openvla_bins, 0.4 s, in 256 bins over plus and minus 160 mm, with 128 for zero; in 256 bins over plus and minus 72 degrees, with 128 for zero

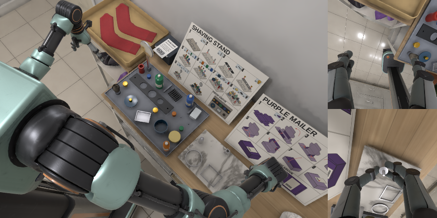R 342 294 924, 0 42 91, -35 85 -39, 8, tips 0 -13 145, 12 13 146, -12 11 146. L -352 -263 1048, 0 42 91, 88 43 -20, 126, tips 0 75 145, 12 -74 147, -12 -74 147. Base. Camera 1032, 0 -41 -91

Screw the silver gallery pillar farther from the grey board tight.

129 128 127 128 141 156 20 128 106 139 128 146 136 128 143 134 128 128 128 128 128 128 255 128 128 128 128 128 128 128 128 128 128 128 128
